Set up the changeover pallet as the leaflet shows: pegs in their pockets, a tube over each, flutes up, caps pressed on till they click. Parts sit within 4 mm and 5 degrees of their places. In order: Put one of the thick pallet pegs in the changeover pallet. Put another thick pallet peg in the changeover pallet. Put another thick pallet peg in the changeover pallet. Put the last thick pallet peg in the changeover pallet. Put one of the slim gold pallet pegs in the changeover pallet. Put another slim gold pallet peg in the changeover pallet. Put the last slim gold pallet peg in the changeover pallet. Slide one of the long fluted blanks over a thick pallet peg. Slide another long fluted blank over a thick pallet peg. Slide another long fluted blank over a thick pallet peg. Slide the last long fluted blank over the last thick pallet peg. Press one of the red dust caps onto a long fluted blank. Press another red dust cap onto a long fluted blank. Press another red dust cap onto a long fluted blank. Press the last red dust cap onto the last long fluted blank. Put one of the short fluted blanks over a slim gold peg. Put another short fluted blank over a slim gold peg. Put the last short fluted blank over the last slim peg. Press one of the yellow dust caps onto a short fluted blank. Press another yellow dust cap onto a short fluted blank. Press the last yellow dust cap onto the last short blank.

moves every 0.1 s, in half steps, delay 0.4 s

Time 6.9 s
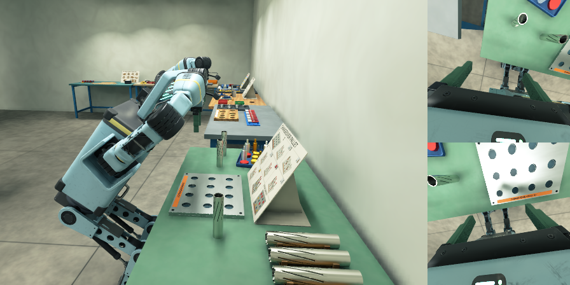C517 R482575537500600499498499400110e460551471 L484561638501600500497500400110e424534679

hold
R500496500 L500496500
R498488500e516508504 L498488500e496486498
R498476500e521506507 L498476500e492472497
R500466500e511486507 L498466500e493462495
R498458500e499468506 L498458500e493458493
R498450500e493458505 L498450500500500498500e493454491
R500450500500500498500e491454505 L500450500e495456491
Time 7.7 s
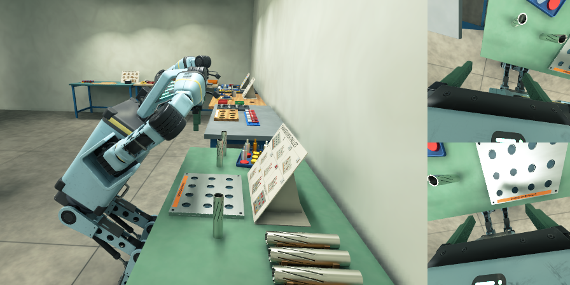C517 R482571537500600499498499400110e462551472 L484558638501600500497500400110e423531678

R500456500e492456503 L500456500e497458494
R500460500e492460503 L500460500e497460496
R502464500e494462503 L500462500e497462496
R500462500e494462503 L500462500e497462496
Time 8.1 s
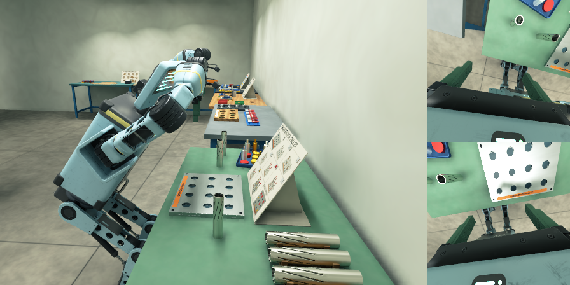C517 R482561537500600499498499400110e461543473 L483547638502600500497500400110e422521676

R500462500e494460503 L500462500e497460496
R500460500e494458503 L500460500e497460496
R500462500e494460501 L502462500e498460496
R500460500e494460501 L502462502e498460498
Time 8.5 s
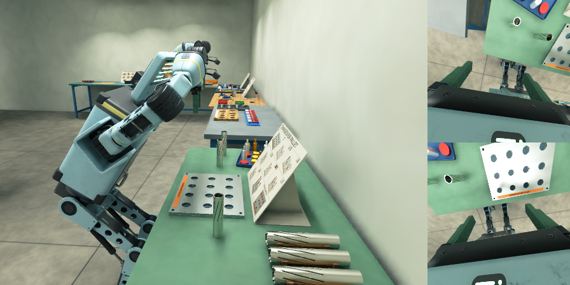C517 R482552537500600499498499400110e460534473 L483539638501600500497500400110e421513675

R500456500e494458503 L500456502e497458496
R500456500e494458503 L498456500e497458496
R500458500e494458503 L498458500e497458496
R500460500e494458503 L500458500e497458496
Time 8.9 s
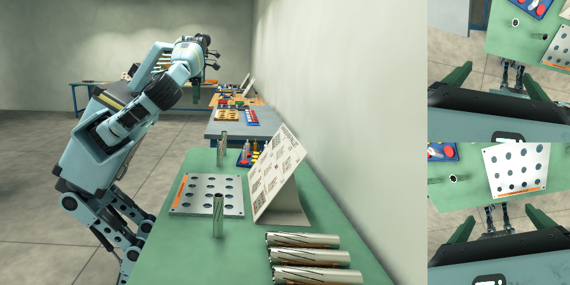C517 R482543537501600499498499400110e458525474 L483530638501600500497500400110e420504674

R500462500e494460501 L502462500e497458496
R500462500e494460501 L502462500e497458496
R500464500e494462501 L500464500e498458498
R502470500e494464499 L502470498e498458500
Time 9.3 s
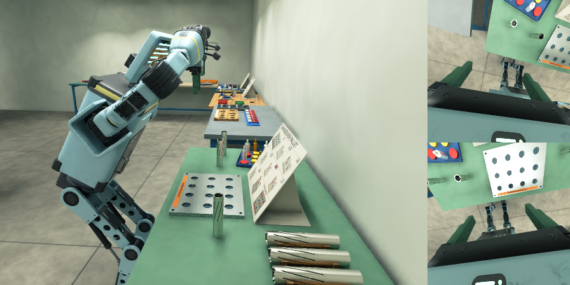C517 R482533537501600499498499400110e457516475 L483520638501600500497500400110e420494673

R504482500e496472500 L504482498e498466502
R504494500500500502500e500488500 L504496500500500502500e502484500
R502502500 Le504498500
R500500500
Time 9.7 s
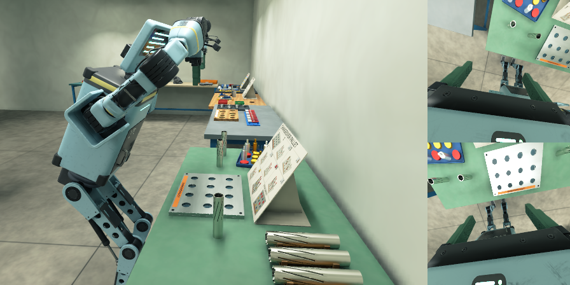C517 R482525537501600499498499400110e455507475 L484512638502600500497500400110e419485672

hold
hold
hold
B501500496
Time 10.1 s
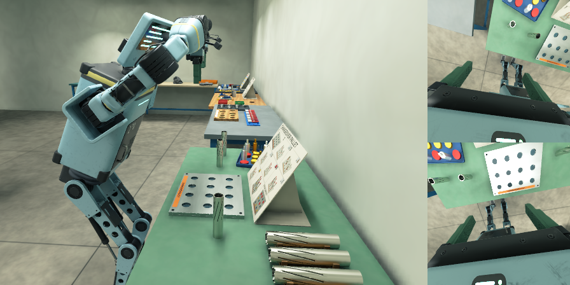C517 R483526537499600499498499400110e455506475 L484512638500600500497500400110e420483673

B502501487
B504501475
B506502463
L502500498 B507502452
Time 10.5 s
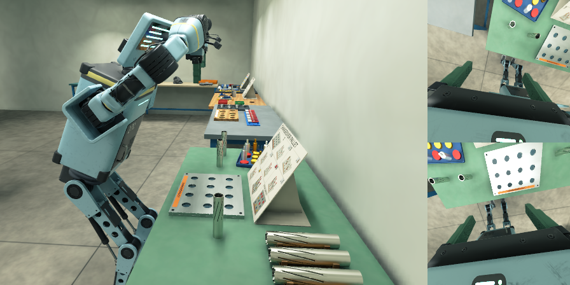C517 R482525537500600499497499400110e455506474 L484512638501600500497500400110e420483673

B508502444
B510503436
B511503430
B512503426
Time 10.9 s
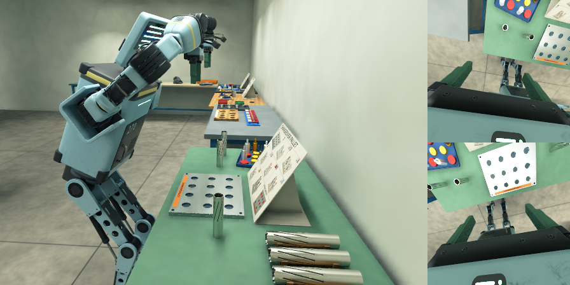C517 R480525525500600499485499401110e447506467 L496512624500600500484500401110e433483668

B512503425
B511503425
B511503428
B511503431
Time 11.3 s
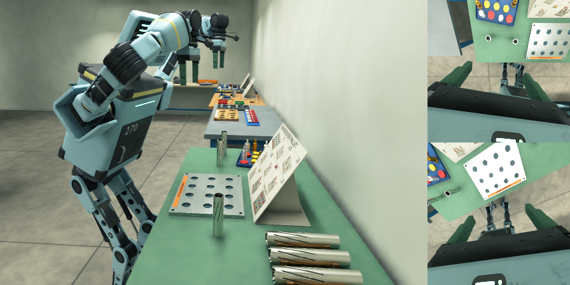C517 R475525507500600499466499406110e429506456 L508512602500600500466500406110e458483655

B510502436
B509502444
B507502453
B505502463
